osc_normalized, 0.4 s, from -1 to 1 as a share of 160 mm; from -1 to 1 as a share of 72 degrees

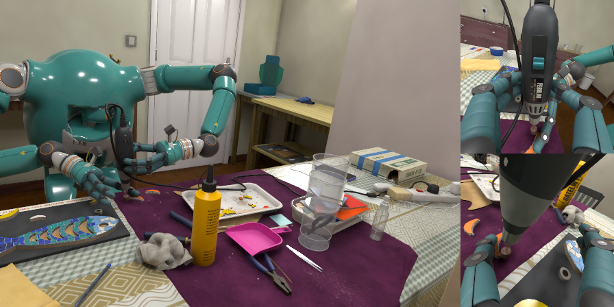R 562 -28 41, 76 58 -30, 65 -69 32, 126, tips 0 -75 145, 12 74 147, -12 74 146. L 542 -9 133, -8 -99 -10, -98 7 16, 39, tips 0 28 145, 12 -29 146, -12 -28 146. Base. Camera 1338 -272 450, -76 57 -32, 57 82 11

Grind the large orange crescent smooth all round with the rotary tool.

[0.000, 0.000, 0.000, 0.000, 0.000, 0.000, -1.00, 0.000, 0.000, 0.000, 0.000, 0.000, 0.000, 0.000, 0.000, 0.000, 0.000, 0.010, 0.003, 0.000, 0.000, 0.000, 0.62, 0.000, 0.000, 0.000, 0.000, 0.000, 0.000, 0.000, 0.000, 0.000, 0.000, 0.000, 0.000]
